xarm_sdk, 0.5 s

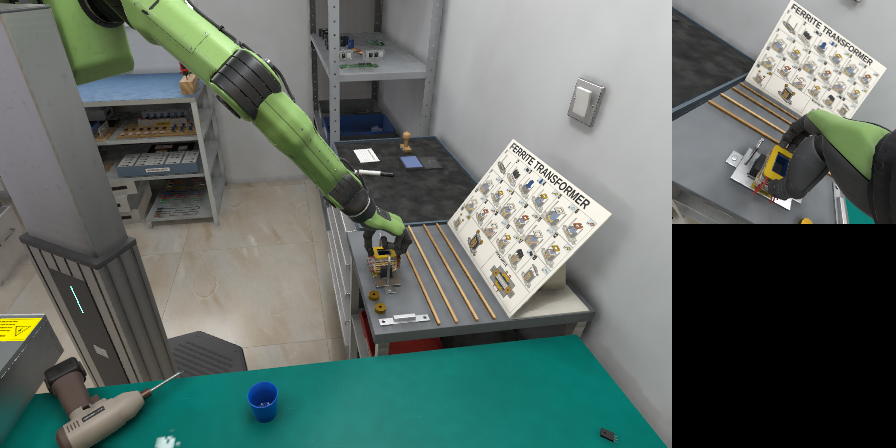R 188 -666 919, 7 2 -100, 52 -85 2, 47, tips 15 14 124, 23 77 126, 7 77 125, -10 37 62. Base. Camera -598 -900 1519, 76 35 -54, 41 -91 -1
arm.set_servo_cartesian([187.8, -666.2, 919.5, 178.7, -3.8, 31.6])
arm.set_gripper_position(420)
arm.move_thumb(15.0, 14.3, 124.3)
arm.move_index(23.5, 76.6, 125.5)
arm.move_middle(6.6, 76.8, 125.4)
arm.move_ring(-9.8, 37.3, 62.0)
base.move(0.0, 0.0, 0.0)

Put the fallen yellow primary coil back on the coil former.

arm.set_servo_cartesian([188.1, -667.0, 917.4, 178.2, -3.7, 31.6])
arm.set_gripper_position(289)
arm.move_thumb(15.9, 27.1, 122.6)
arm.move_index(23.5, 70.5, 125.2)
arm.move_middle(6.3, 70.5, 124.2)
arm.move_ring(-9.8, 36.3, 63.0)
